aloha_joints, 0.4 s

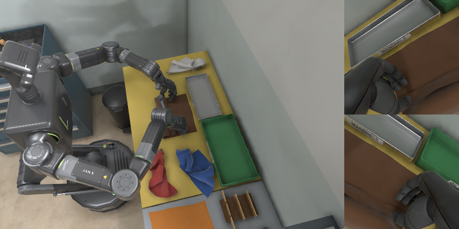R joints 89 33 -85 91 -114 71 -116, 568 -97 35, -23 15 -96, 97 0 -23, 21, tips 15 29 124, 21 65 125, 4 64 125, -13 65 121, -28 68 110. L joints 77 29 -67 90 56 -83 59, 568 87 35, -23 -14 -96, -97 0 23, 19, tips 15 -30 124, 21 -64 125, 4 -64 125, -13 -64 122, -28 -67 109. Torso joints 212. Base. Camera 488 -621 1037, 7 51 -86, 97 -23 -6
[1.337, 0.501, -1.177, 1.569, 0.978, -1.443, 1.023, 0.20, 0.015, -0.030, 0.124, 0.021, -0.064, 0.125, 0.004, -0.064, 0.125, -0.013, -0.064, 0.122, -0.028, -0.067, 0.109, 1.548, 0.580, -1.490, 1.589, -1.990, 1.244, -2.025, 0.21, 0.015, 0.029, 0.124, 0.021, 0.065, 0.125, 0.004, 0.064, 0.125, -0.013, 0.065, 0.121, -0.028, 0.068, 0.110, 0.212, 0.000, 0.000, 0.000]

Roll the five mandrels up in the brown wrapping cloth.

[1.337, 0.502, -1.172, 1.574, 0.978, -1.443, 1.026, 0.25, 0.015, -0.026, 0.124, 0.021, -0.068, 0.125, 0.004, -0.068, 0.125, -0.013, -0.068, 0.122, -0.028, -0.070, 0.109, 1.550, 0.582, -1.487, 1.593, -1.991, 1.244, -2.022, 0.26, 0.015, 0.025, 0.124, 0.021, 0.069, 0.125, 0.004, 0.069, 0.125, -0.013, 0.069, 0.121, -0.028, 0.072, 0.110, 0.213, 0.000, 0.000, 0.000]
